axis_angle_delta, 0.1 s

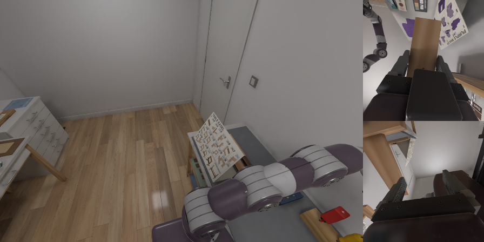R 178 -125 143, 1 100 0, -100 1 0, 94. L 603 -6 433, -7 -78 -62, 100 -10 2, 70. Base. Head 75 42. Camera -39 82 953, 20 72 -66, 97 -26 0

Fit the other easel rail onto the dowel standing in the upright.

right position: 0.4 -0.2 -0.1; rotation: 0.52 0.85 0.04 0.2
left position: 0.4 -0.3 -0.3; rotation: -0.27 0.89 -0.37 0.1; gripper: 6.0
base: 0.0 0.0 0.0
